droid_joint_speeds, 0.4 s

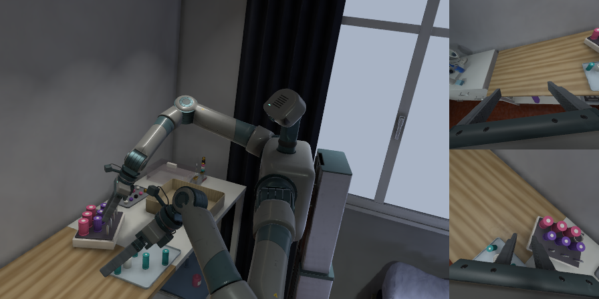R joints 106 13 -120 94 79 -50 -115, 707 17 188, 40 16 -90, 38 -92 1, 39. L joints -6 76 39 141 -109 94 29, 469 491 370, 67 11 -73, -8 -97 -22, 128. Torso joints 731. Base. Camera 139 1345 1059, 9 -93 -36, -99 -14 10

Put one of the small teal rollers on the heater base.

[-0.08, -0.27, 0.00, 0.21, -0.34, 0.00, 0.41, 0.69, 0.00, 0.00, 0.00, 0.00, 0.00, 0.00, 0.00, 0.00, 0.000, 0.000, 0.000, 0.000]
